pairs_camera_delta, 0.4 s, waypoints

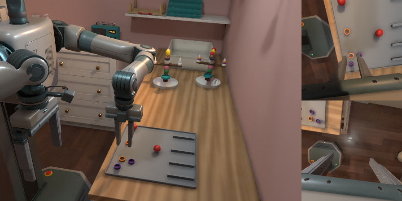R -287 155 684, -5 88 47, -16 46 -88, 128. L -103 163 986, -5 88 48, 98 13 -13, 35. Base. Camera 698, 5 -88 -47

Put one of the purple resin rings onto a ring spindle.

R: position x=+0 y=+0 z=+0 | L: position x=-22 y=+39 z=-42 rotation rx=-0.4 ry=+0.1 rz=-0.2 | base forward=+0 left=+0 turn_left=+0.0
